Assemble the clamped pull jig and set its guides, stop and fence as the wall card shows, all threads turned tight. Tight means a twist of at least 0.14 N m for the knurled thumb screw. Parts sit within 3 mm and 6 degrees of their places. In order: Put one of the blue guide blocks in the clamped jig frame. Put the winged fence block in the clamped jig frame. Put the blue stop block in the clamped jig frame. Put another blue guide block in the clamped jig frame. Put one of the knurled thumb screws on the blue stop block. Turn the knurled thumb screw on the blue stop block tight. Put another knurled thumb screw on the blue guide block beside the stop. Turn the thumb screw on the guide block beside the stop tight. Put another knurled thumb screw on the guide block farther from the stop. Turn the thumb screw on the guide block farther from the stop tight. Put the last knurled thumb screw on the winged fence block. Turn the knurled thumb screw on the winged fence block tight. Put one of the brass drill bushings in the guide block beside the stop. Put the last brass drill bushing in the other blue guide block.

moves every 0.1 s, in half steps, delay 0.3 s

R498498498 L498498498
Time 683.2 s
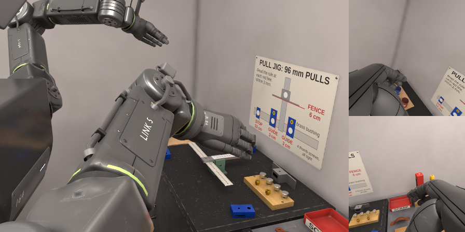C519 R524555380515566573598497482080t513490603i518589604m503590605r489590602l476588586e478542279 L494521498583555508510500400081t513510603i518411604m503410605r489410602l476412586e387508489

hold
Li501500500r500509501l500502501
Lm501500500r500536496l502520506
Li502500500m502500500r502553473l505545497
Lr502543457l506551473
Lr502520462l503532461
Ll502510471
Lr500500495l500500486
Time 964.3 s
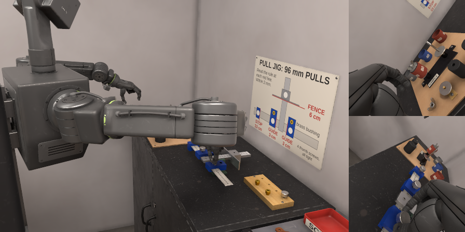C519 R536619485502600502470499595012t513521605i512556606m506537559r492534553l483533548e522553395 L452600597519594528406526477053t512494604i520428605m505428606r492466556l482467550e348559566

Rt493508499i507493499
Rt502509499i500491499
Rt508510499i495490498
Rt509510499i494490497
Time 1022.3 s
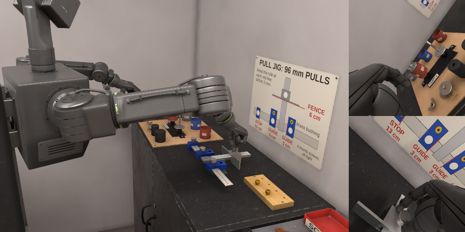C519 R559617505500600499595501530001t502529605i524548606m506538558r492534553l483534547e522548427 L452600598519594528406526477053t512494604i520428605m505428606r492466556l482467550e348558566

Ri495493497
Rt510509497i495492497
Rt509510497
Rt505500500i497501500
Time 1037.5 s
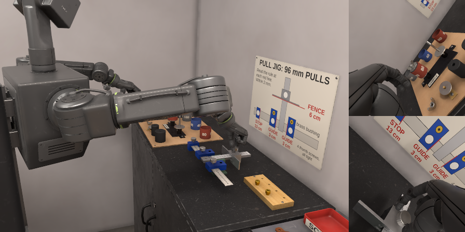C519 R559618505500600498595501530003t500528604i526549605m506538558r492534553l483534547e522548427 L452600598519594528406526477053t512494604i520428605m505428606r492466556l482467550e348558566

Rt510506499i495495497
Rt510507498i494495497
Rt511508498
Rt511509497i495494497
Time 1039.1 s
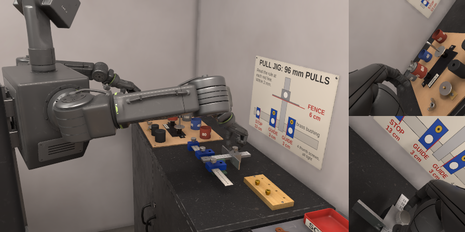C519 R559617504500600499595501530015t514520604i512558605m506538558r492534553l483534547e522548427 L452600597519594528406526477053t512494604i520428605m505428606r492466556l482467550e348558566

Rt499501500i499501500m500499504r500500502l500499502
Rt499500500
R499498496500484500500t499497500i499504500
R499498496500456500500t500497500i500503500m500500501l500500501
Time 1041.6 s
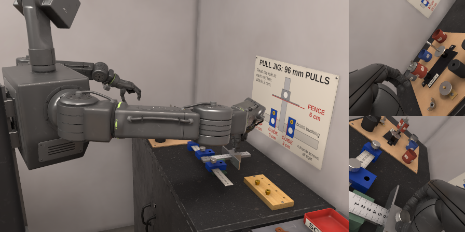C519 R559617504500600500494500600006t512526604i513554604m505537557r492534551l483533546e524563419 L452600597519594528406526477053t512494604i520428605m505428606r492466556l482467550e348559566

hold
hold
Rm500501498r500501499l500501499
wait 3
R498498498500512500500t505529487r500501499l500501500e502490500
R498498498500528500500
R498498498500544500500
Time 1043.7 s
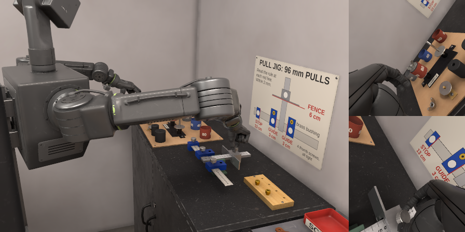C519 R559617504500600500571500571006t508527603i514553604m505538552r491536547l482535543e523548419 L452600598519594528406526477053t512494604i520428605m505428606r492466556l482467550e348558566

R500498498500566500500
R498498498500562500500t515529486
R497498496500556500500
R497498496500550500500t517529486e490500542
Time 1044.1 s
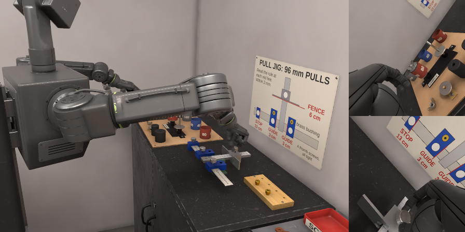C519 R559617505500600500591500541006t507527603i515553604m505538552r491536547l482535543e523546424 L452600598519594528406526477053t512494604i520428605m505428606r492466556l482467550e348558566

R497498496500542500500
R497498496500528500500
Rt518530485i503475488
R497498496500506500500
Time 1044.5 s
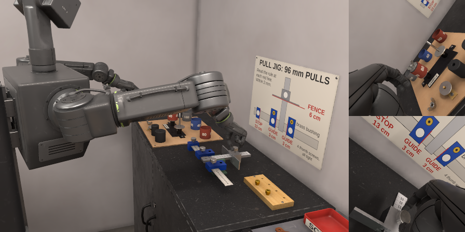C519 R559617505500600500599500512006t507527603i515553604m505538552r491536547l482535543e521546430 L452600598519594528406526477053t512494604i520428605m505428606r492466556l482467550e348559566

hold
hold
Rt513523490i502480492
Rt505508498i500493498
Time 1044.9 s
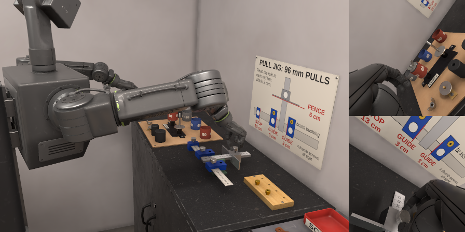C519 R559617504501600500600499503006t508527603i515553604m505538552r491536547l482535543e521546433 L452600598519594528406526477053t512494604i520428605m505428606r492466556l482467550e348558566

Rt499500500i501500500
Rt499499500i500501500
Rt500498500i500501500
Rt501498500i500501500
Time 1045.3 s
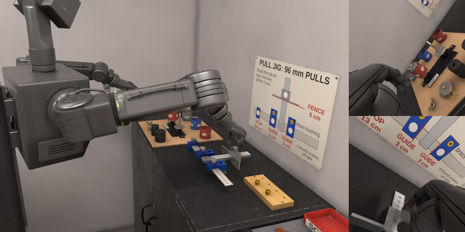C519 R559617505500600500600500503007t509526603i514554605m505538552r491536547l482535543e521546433 L452600598519594528406526477053t512494604i520428605m505428606r492466556l482467550e348558566

Rt500496500i500503500
hold
Rt500497500
Rt502496500i499501500m500499504r500500503l500500502
Rt503497501m500500505r500498505l500498504
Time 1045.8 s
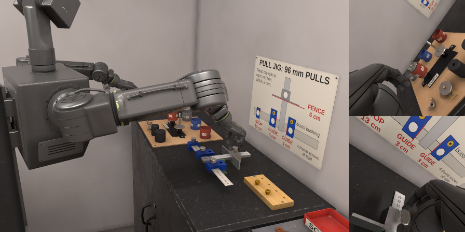C519 R559617504500600500600500503012t508523604i515557605m505538552r491536547l482535543e521546433 L452600598519594528406526477053t512494604i520428605m505428606r492466556l482467550e348558566

Rt503498501m500500506r500499503l501497504
Rt502499501i499501501m500500505r500498503l501499504
Rt502500500m500499504r500499503l500500502
Ri499501500m500499503l500500502
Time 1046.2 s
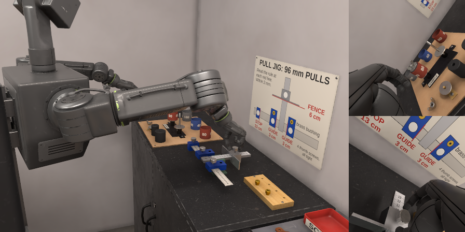C519 R559617504500600500600500503016t510519604i514559605m505537556r491535550l481535545e521546433 L452600598519594528406526477053t512494604i520428605m505428606r492466556l482467550e348558566

Rm500500502
Rr500500502
R500492498l501500501
R500480498
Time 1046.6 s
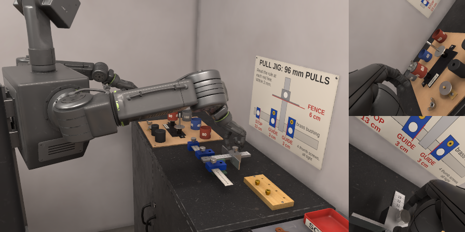C519 R559617504500600500600500503017t513518604i513561605m505537562r491534554l482533549e521546433 L452600598519594528406526477053t512494604i520428605m505428606r492466556l482467550e348558566

R499470496507500493500
R497466494519500477500
R495470491529500463500
R493476491538500454500e506492463
R491482491541500451500e507504467
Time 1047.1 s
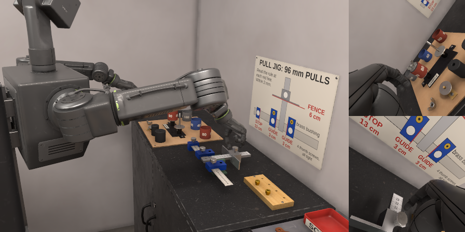C519 R559614505502600502600498503018t513518604i513561605m505537562r491534556l482533550e521545433 L452600598519594528406526477053t512494604i520428605m505428606r492466556l482467550e348558566

R491488491543500449500e507514477
R491490493540500456500
R493496495529500467500
R495500497521498479500
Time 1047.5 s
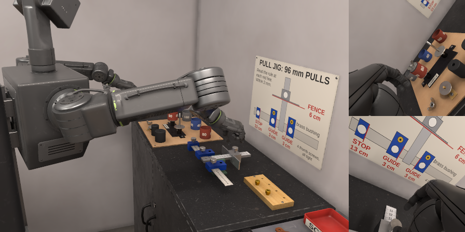C519 R559610504526594520596473500018t513518604i513561605m505537562r491534556l482533550e522543427 L451600597519594528406526477053t512494604i520428605m505428606r492466556l482467550e348559566

R497504496514500486500
R499502496508500489500
hold
hold
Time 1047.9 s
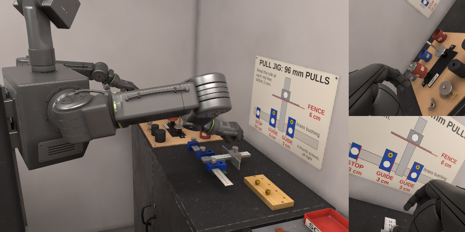C519 R559610504543583535590456494018t513518604i513561605m505537562r491534556l482533550e523546424 L452600598519594528406526477053t512494604i520428605m505428606r492466556l482467550e348559566

hold
hold
Rt500499501i500501501m500500501
Rt500493501i501508501m499501510
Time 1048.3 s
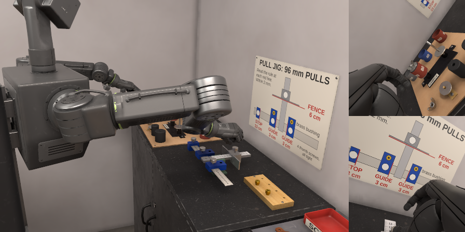C519 R559610504546581537588453493018t513518604i513561605m505537562r491534556l482533550e523548424 L452600598519594528406526477053t512494604i520428605m505428606r492466556l482467550e348559566

Rt500483501i502517501m499510527
Rt500476499i504521499m498534539
Rt500478498i505519498m500546532
Rm501541515
Ri503505499m502524502
Rm501510499
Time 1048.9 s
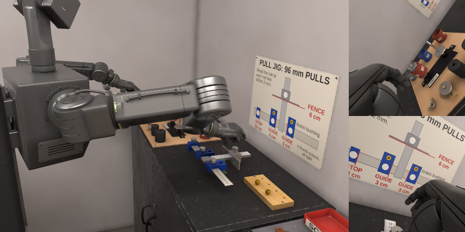C519 R559610504546581537588453493046t512503606i515578606m504547591r491534556l482533550e523548424 L452600598519594528406526477053t512494604i520428605m505428606r492466556l482467550e348559566

hold
R499496496500498500500t500502501i501499501m500499500
R501488496496496501500
R502482490490488498500
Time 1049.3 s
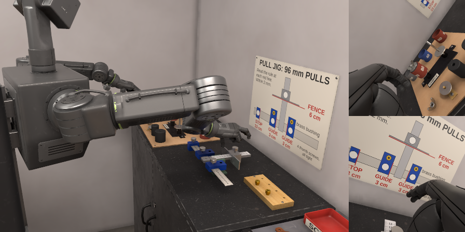C519 R559610504546581537588453493080t513490603i519589604m505587606r491534556l482533550e523548424 L452600598519594528406526477053t512494604i520428605m505428606r492466556l482467550e348559566

R506482483481476495500e503486463
R505486481479474495500e506510448
R506490485485480496500e510550444
Re510582446
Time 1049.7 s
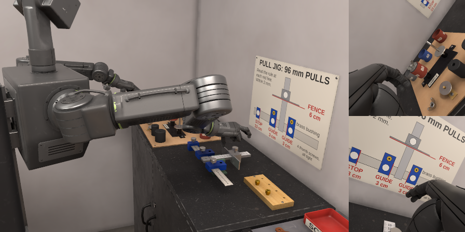C519 R559609504545581536588453496080t513491604i520587605m505588605r491534556l482533550e523547423 L452600598519594528406526477053t512494605i520428605m505428606r492466556l482467550e348559566

Re505598455 Le504498501
Re500600460
Re493606469
Re488604475
